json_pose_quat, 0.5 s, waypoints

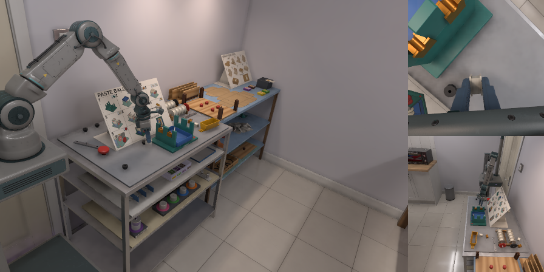R 594 -125 76, 15 -14 -98, -68 -74 0, 18. Base. Camera -294 -1007 804, 74 47 -48, 58 -81 12
{"arm": {"position": [0.594, -0.125, 0.076], "rotation": [0.038, 0.927, -0.361, 0.098], "gripper": 0.018}, "base": [0.000, 0.000, 0.000]}

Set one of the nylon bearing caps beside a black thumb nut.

{"arm": {"position": [0.593, -0.127, 0.046], "rotation": [0.037, 0.923, -0.371, 0.099], "gripper": 0.000}, "base": [0.000, 0.000, 0.001]}
